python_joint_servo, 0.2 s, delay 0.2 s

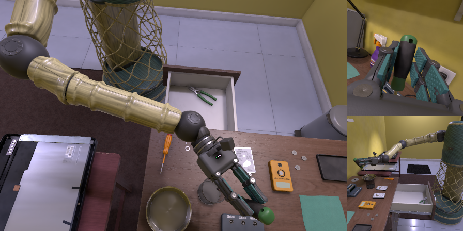R joints 72 44 97 79 -24 42 105, 1091 -330 437, 99 -11 4, -11 -99 0, 32. Torso joints 640. Camera 987 -496 916, -32 33 -89, 65 76 4
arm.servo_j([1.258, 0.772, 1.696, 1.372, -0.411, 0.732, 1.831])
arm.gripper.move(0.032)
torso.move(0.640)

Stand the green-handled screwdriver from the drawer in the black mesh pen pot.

arm.servo_j([1.175, 0.771, 1.688, 1.374, -0.534, 0.765, 1.935])
arm.gripper.move(0.000)
